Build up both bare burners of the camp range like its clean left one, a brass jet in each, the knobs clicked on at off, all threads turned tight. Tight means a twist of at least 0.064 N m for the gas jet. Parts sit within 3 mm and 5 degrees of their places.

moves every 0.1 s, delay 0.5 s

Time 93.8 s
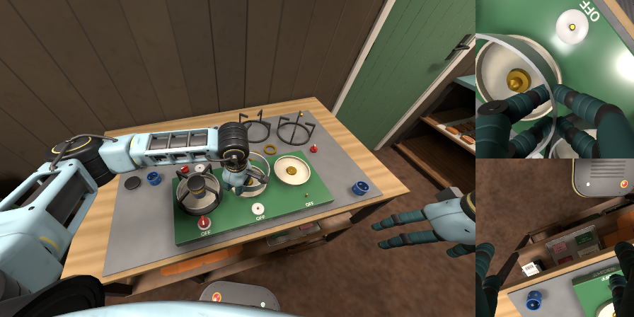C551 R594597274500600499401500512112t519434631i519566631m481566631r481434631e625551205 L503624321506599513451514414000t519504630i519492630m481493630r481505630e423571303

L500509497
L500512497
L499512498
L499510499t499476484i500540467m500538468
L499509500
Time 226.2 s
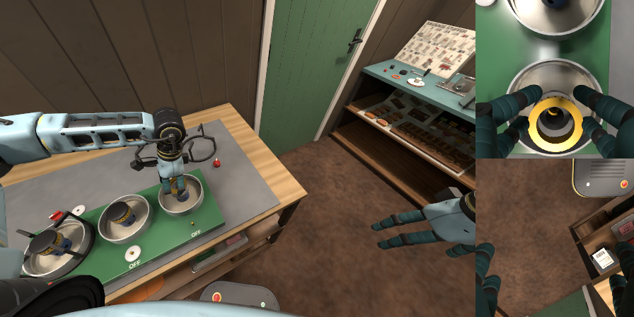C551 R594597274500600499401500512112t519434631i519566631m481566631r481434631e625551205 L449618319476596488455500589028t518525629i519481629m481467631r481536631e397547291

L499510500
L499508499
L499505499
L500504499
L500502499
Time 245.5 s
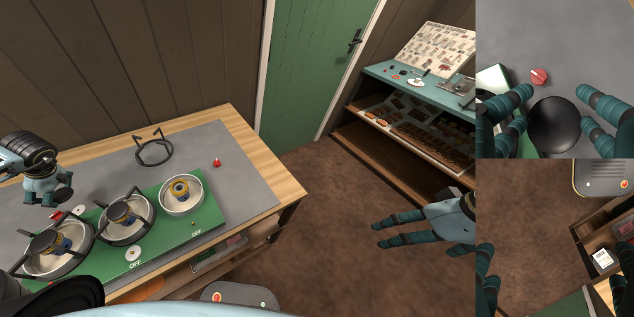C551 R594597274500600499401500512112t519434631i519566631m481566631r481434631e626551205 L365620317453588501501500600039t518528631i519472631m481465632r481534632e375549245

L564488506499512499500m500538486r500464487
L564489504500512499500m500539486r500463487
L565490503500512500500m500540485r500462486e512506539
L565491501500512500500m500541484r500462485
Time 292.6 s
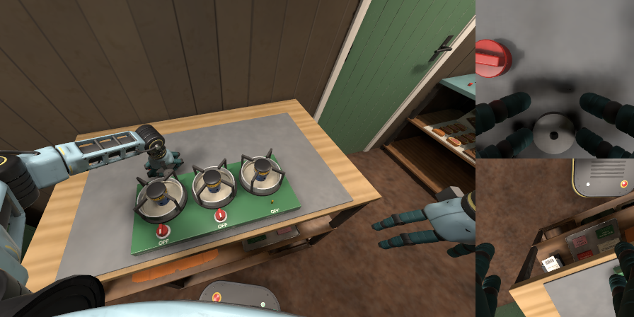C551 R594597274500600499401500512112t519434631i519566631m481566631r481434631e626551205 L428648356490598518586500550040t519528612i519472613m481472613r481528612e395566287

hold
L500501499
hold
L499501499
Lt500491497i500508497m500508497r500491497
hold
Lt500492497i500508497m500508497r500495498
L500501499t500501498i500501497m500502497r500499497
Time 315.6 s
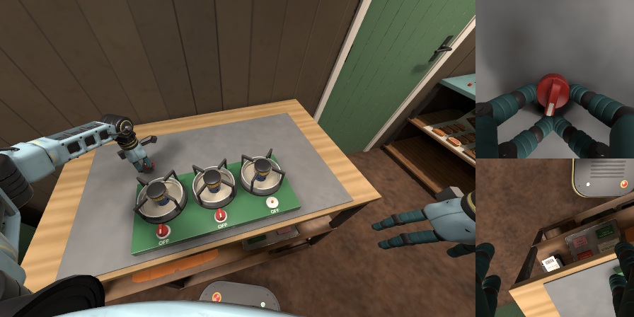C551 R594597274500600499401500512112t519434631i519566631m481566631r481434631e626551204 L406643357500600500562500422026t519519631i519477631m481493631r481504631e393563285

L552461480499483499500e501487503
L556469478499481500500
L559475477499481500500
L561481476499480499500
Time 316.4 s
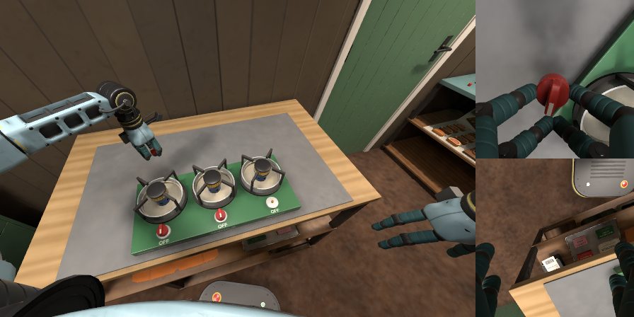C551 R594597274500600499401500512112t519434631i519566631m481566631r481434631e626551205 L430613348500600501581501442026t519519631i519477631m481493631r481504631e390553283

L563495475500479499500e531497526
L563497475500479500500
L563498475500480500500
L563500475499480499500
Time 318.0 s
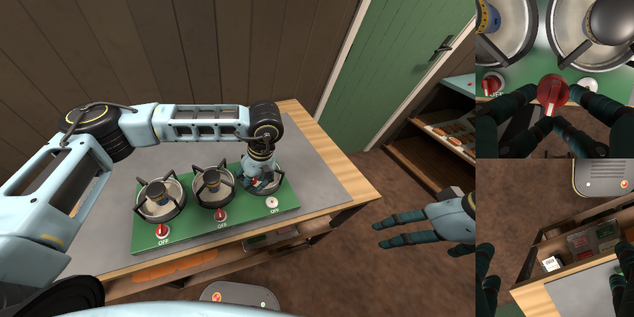C551 R594596274500600499401500512112t519434631i519566631m481566631r481434631e625551205 L520611314499600499593501537026t519519631i519477631m481493631r481504631e446556309

hold
hold
hold
hold
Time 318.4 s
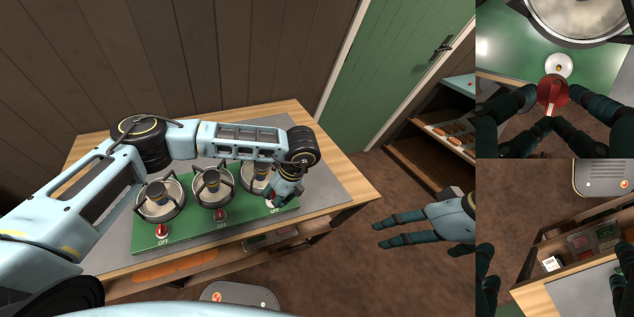C551 R594596274500600499401500512112t519434631i519566631m481566631r481434631e625551205 L535623308499600499585501552026t519519631i519477631m481493631r481504631e459562306

hold
hold
L497500500
hold
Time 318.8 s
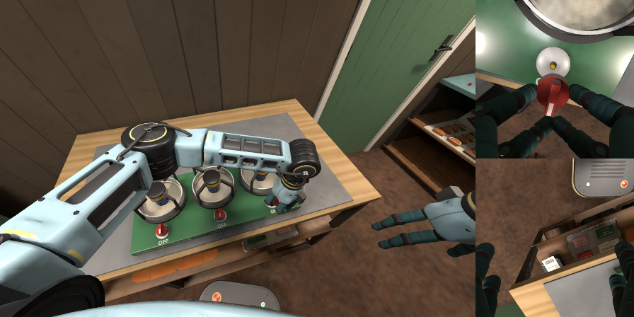C551 R594596274500600499401500512112t519434631i519566631m481566631r481434631e625551205 L536627308500600500585500553026t519519631i519477631m481493631r481504631e460563306

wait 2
L496502503499502500500
L493505506499504500500
L492509507498505499500
L493511506499504499500
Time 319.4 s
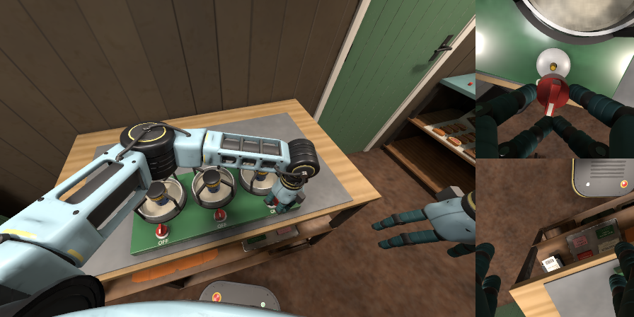C551 R594596274500600499401500512112t519434631i519566631m481566631r481434631e625551205 L535627308500600500585500553026t519519631i519477631m481493631r481504631e459563306

L495511503499503500500
L498510501
L499509500
L500507499
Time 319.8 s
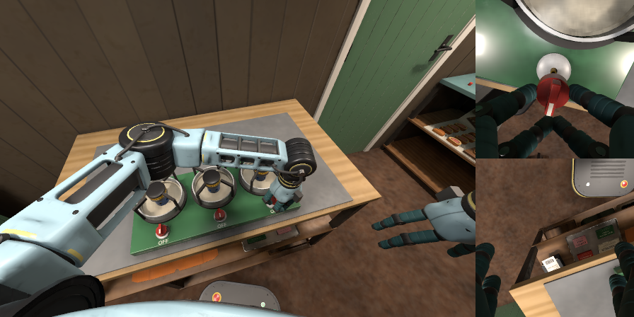C551 R594596274500600499401500512112t519434631i519566631m481566631r481434631e625551205 L534629310500600499587500550026t519519631i519477631m481493631r481504631e457564306

L499505499
hold
hold
hold
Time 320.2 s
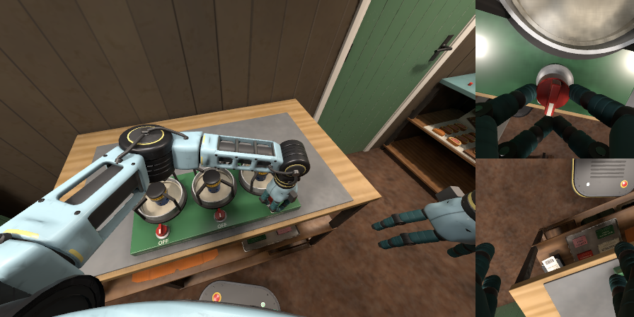C551 R594596274500600499401500512112t519434631i519566631m481566631r481434631e625551205 L533633311500600498588501548026t519519631i519477631m481493631r481504631e457566306

hold
hold
Lt500481492i500531486m500528481r500471480
L499500499t500473485i500542475m500538469r500462467
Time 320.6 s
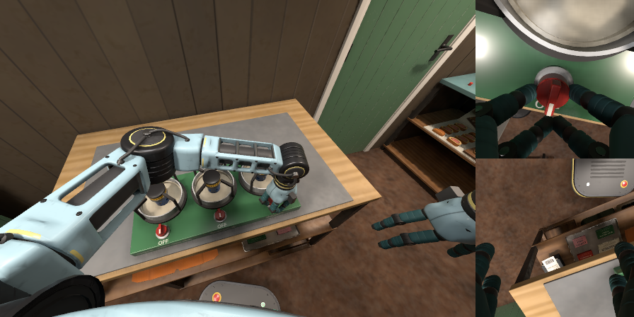C551 R594596274500600499401500512112t519434631i519566631m481566631r481434631e625551205 L533634311500600498588501548026t519519631i519477631m481493631r481504631e457566306

L499501499t500472485i500543474m500538468
L499503499r500462467
L498505499m500538468
L498507499r500462466
L498508499
L498509499
hold
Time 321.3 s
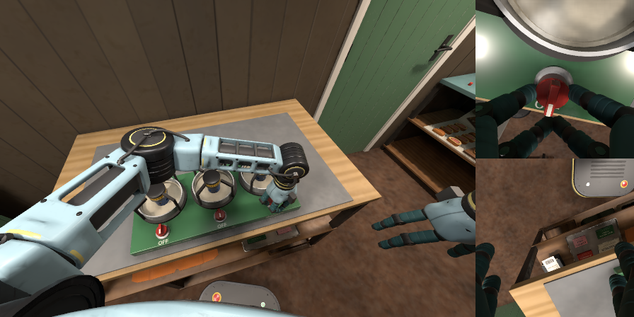C551 R594596274500600499401500512112t519434631i519566631m481566631r481434631e625551205 L533635311500600498588501548024t519518630i519477631m481494630r481503631e458566306

hold
L499504499
L499500499
L499498499
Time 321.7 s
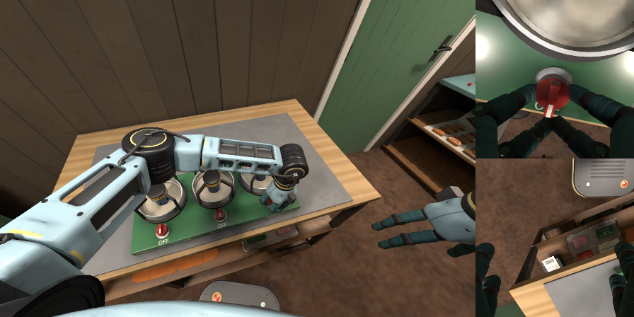C551 R594596274500600500401500512112t519434631i519566631m481566631r481434631e625551205 L533636311500600499588500548024t519518630i519478630m481494630r481503631e458567306

L498496499
L499496499
L499496499500500499500
hold
hold
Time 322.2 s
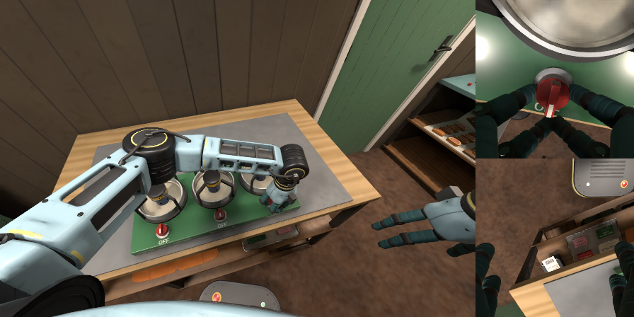C551 R594596274500600499401500512112t519434631i519566631m481566631r481434631e625551205 L533635311500600499588501548024t519518629i519478630m481494630r481503631e458567306

L499499499
hold
hold
hold
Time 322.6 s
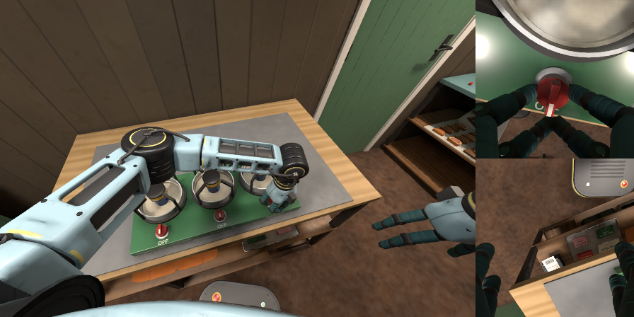C551 R594596273500600499401500512112t519434631i519566631m481566631r481434631e625551205 L533635311500600498588501548024t519518630i519478630m481494630r481503631e457566305

L499499499
hold
Lm500537468r500463466
Lt500472486i500542475
Lm500536469r500464467
Lr500465467
Lm500535469
Lm500534469r500466467
Lm500533469r500467468
Lt500484493i500526489m500518486r500482485
Lt500498500i500503500m500496500r500504500
Lt500502500i500498500m500491502r500509502
Lt500504500i500496500m500489502r500511502
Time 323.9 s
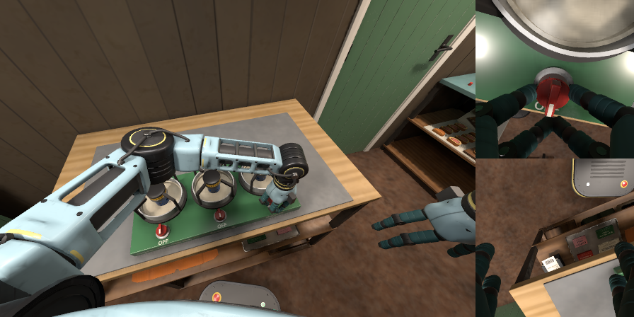C551 R594596274500600499401500512112t519434631i519566631m481566631r481434631e625551205 L533635311500600498588501548024t519518630i519478630m481493629r481503629e457567305

L499500499t500509500i500491500m500483502r500518502
Lt500513501i500488500m500481502r500523502
Lt500508501i500493500m500485501r500518501
Lt500501500i500499500m500492500
L499495499t500497500i500505500m500497500r500504500
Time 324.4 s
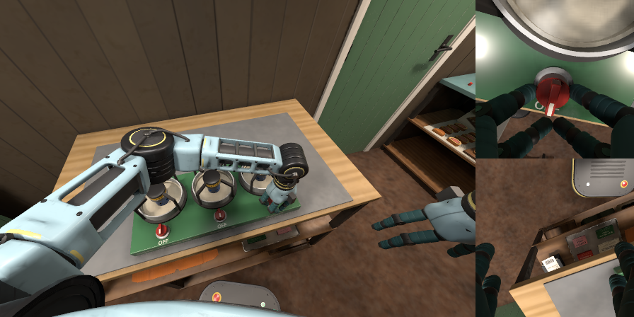C551 R594596274500600499401500512112t519434631i519566631m481566631r481434631e625551205 L533635311501600498588500548030t519521630i519475631m481487629r481509630e457566306

L498485499
L498473500i500503500m500501500
L498461501r500499500
L498453502501500500500t500509500i500492500m500492500r500508500
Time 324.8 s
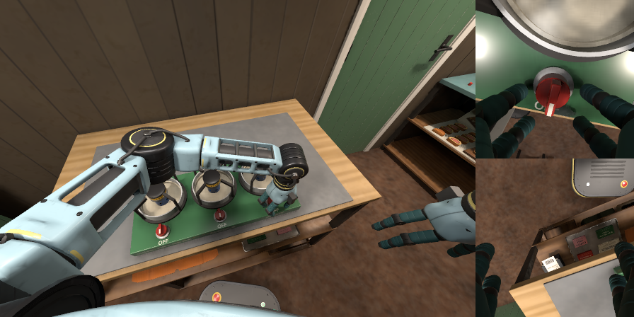C551 R594596274500600499401500512112t519434631i519566631m481566631r481434631e625551205 L533635311501600498588500548049t519531631i519466631m481469631r481530631e457567306

L498447502m500492500
L498444502
L498443502501500501500i500496500r500503500
L498445502m500499500
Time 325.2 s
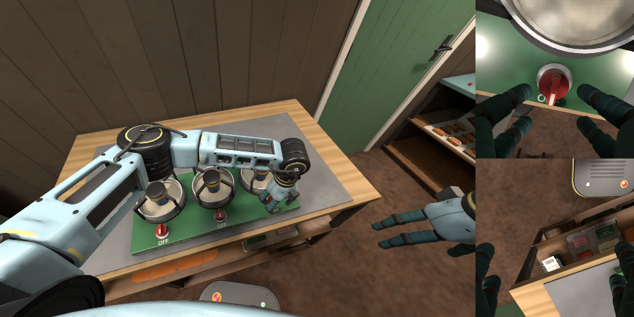C551 R594596274500600499401500512112t519434631i519566631m481566631r481434631e625551205 L533627311501600498588500548042t519529631i519470631m481469631r481531631e456563307

L498448502
L498456502
L498466501
L498477500
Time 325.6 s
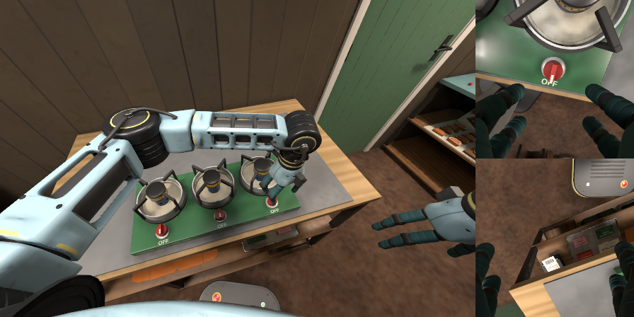C551 R594596274500600499401500512112t519434631i519566631m481566631r481434631e625551205 L533608312501600500588499548058t519537631i519463631m481462631r481538631e455554308

hold
L499495499
hold
hold
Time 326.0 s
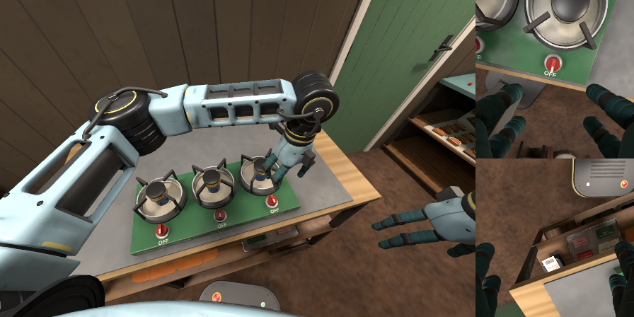C551 R594596274500600499401500512112t519434631i519566631m481566631r481434631e625551205 L532591313500600500588500548059t519538631i519462631m481462631r481538631e456546308

hold
hold
hold
hold
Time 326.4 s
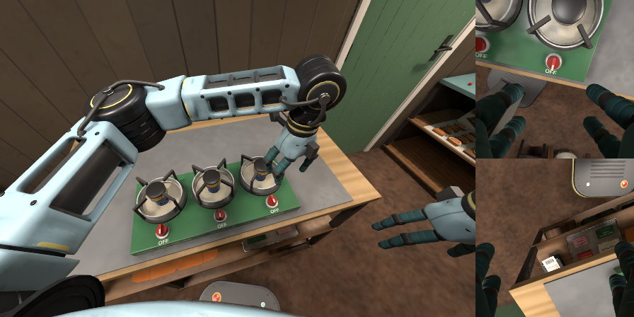C551 R594596274500600499401500512112t519434631i519566631m481566631r481434631e625551205 L532588313500600500588500548059t519538631i519462631m481462631r481538631e456545307

hold
hold
hold
hold
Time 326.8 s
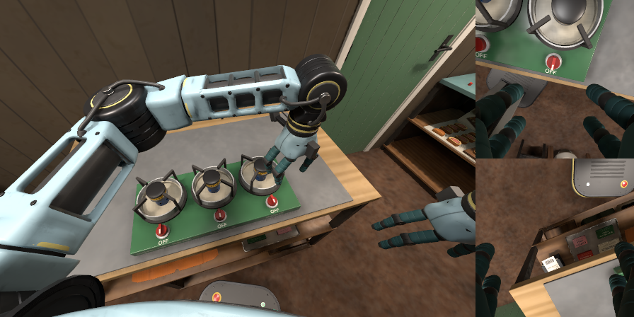C551 R594596274500600499401500512112t519434631i519566631m481566631r481434631e625551205 L532588313500600500588500548059t519538631i519462631m481462631r481538631e456545307

hold
hold
hold
hold
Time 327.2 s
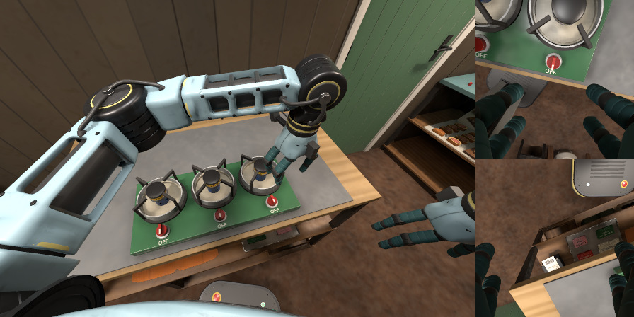C551 R594596274500600499401500512112t519434631i519566631m481566631r481434631e625551205 L532588313500600500588500548059t519538631i519462631m481462631r481538631e456545307

done
